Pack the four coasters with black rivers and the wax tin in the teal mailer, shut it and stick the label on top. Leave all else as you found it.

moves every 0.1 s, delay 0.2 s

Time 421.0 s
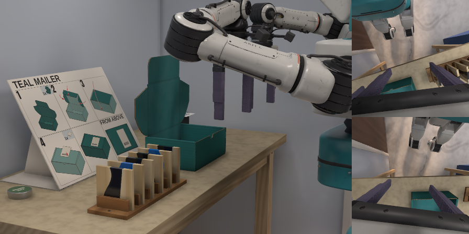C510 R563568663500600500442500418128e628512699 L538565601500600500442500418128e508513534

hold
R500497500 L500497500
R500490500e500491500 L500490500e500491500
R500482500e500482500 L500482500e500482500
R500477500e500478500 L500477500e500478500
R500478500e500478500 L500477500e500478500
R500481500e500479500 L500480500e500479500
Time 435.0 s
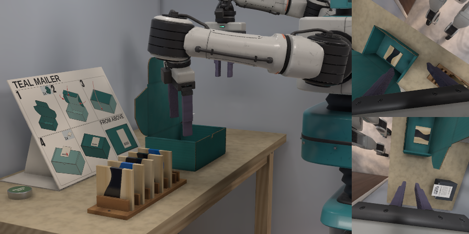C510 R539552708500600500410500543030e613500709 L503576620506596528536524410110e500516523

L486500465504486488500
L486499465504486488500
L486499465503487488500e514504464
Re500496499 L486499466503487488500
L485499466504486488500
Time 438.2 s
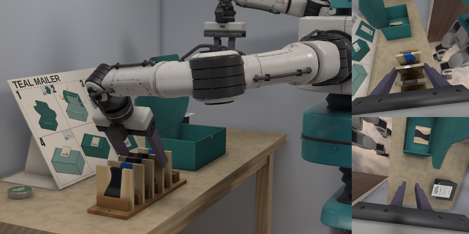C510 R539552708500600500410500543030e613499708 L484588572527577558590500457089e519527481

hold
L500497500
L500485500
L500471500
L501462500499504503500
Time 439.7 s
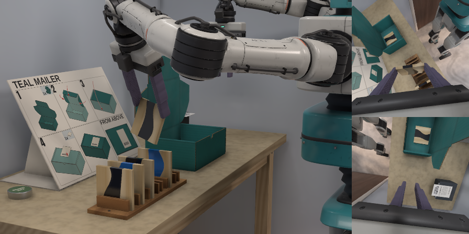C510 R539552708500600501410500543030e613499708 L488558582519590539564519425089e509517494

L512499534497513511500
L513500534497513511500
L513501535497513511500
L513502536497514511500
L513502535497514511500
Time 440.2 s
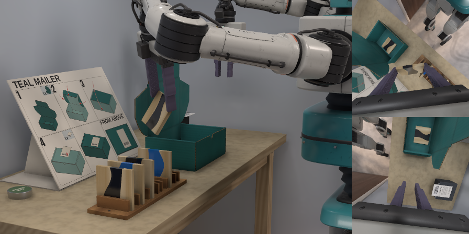C510 R539552708500600501410500543030e613498708 L495557601507596528538523410089e502510513

L512504534497513511500e497489539
L512505534497513512500e500488540
L512506535497513512500e502490541
L512508534497513511500
L511510533497513511500
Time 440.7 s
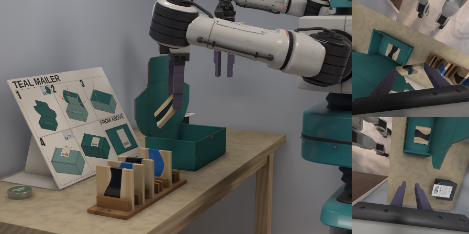C510 R539552708500600501410500543030e613499708 L502559621493598520508521403089e501505535

L511512533497513511500
L511514533496514511500
L511517532496514512500
L511518532497513512500
L511518532497513511500e515501535
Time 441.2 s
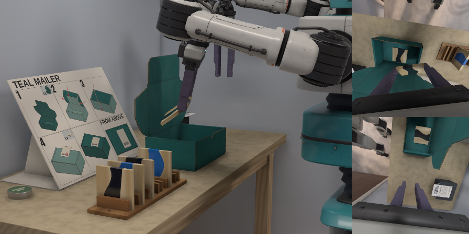C510 R539552708500600501410500543030e613499708 L507566639477596516479511403089e505504558

L510516528498512509500e515500531
L508513523498510508500
L504507513499506505500
hold
hold
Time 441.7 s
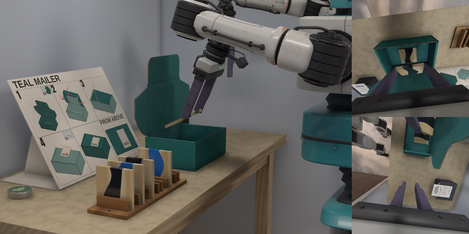C510 R539552708500600500410500543030e613499708 L512575654463591517458500409089e512505573

hold
L499513501
L498528502
L496538502
L495541502
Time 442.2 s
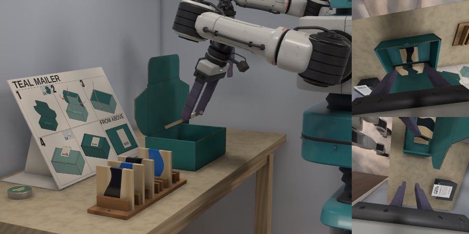C510 R539552708500600500410500543030e613499708 L512579655463591518457500410089e511509573

L497537501
L500529500e501514505
L501521499e501507503
L502516499
L503516498
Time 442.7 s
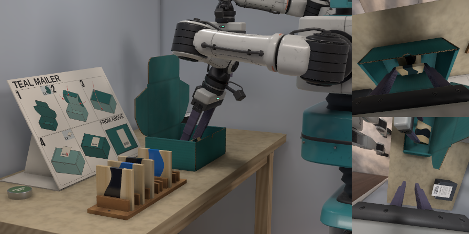C510 R539552708500600500410500543030e613498708 L510597656462591518457500410089e511517575

L503515498499500499515
L502510499
hold
hold
hold
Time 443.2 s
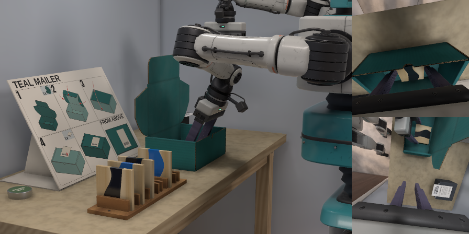C510 R539552708500600500410500543030e613499708 L512603655462591518457500410095e511520576

hold
hold
hold
L502484497501499499500
L504468494501498498503
L502460489502493494500
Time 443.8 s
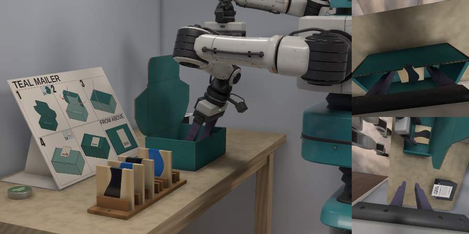C510 R539552708500600500410500543030e613499708 L512603655463591517457500410104e511519575

L499460485503488490506e490481478
L495465482503487488500e489483474
L493471479503486488507
L492478475504486488500
L490484472504486488500
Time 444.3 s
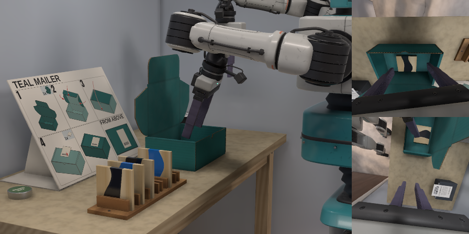C510 R539552708500600500410500543030e613499708 L511583647474595517475510404111e505510563

L489489469503486488500
L489492468503486488500
L488495467504486488500
L487497465504486488500
L486499464503486488500e498506455
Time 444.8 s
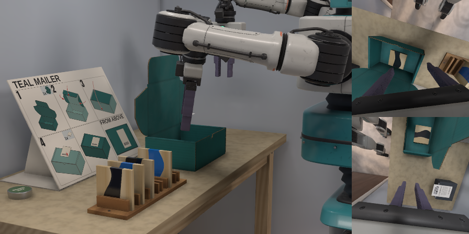C510 R539552708500600500410500543030e613499708 L506575631491598520505521402111e499513540

L486500464503486488500
L486499464503486488500
L486499463503486488500
L485500464504486488500
L485500464504487489500
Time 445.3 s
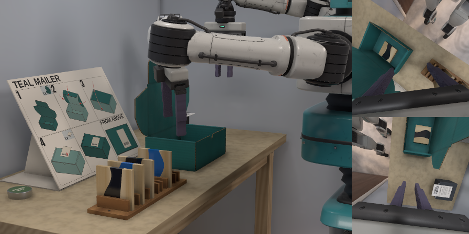C510 R539552708500600500410500543030e613499708 L499574611507596528536524410111e501518515

L486499464503487489500
L486499464503486488500
L485500464504486488500e517503467
L484500464504486488500
L484499465504486488500
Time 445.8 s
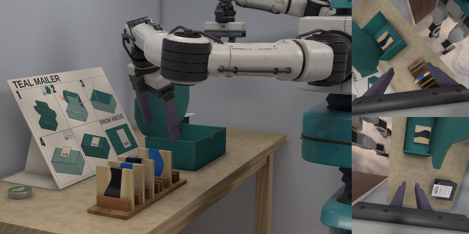C510 R539552708500600500410500543030e613499708 L491574590519590539564519425111e509522494

L485500465503486488500
L485501464503487488500
L485501465504487489500
L487504469503488490500
L489505475502490492500
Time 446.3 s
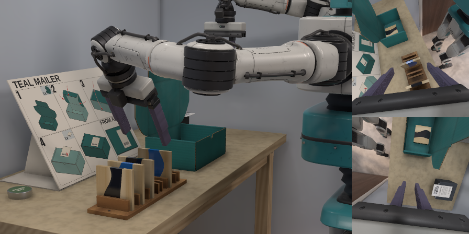C510 R539552708500600500410500543030e613499708 L482574570526581552584507446111e519524481

L493504486501494495500
hold
hold
hold
L500507500
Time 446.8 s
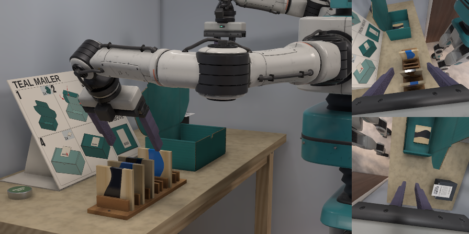C510 R539552708500600500410500543030e613499708 L479575561528577558590500457111e521525479

L501515500500500500497
L501520500
L500520500
L500519499
L500517499
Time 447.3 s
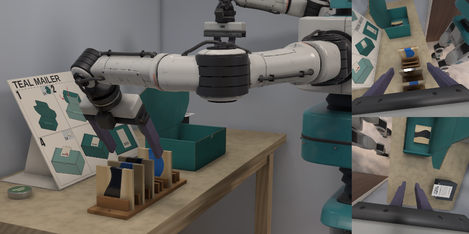C510 R539552708500600500410500543030e613499708 L479582561528577558590500457111e521527479

L500510500
L500503500
L500500500
L500500500500500500474
hold
hold
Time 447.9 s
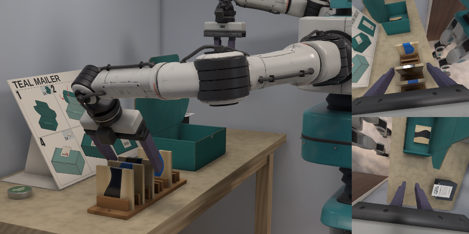C510 R539552708500600500410500543030e613499708 L479588561528577558590500457108e521528479

hold
hold
hold
hold
L500500500500500500490
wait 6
L500485500
L500471501500501501500
L503465508499504504500
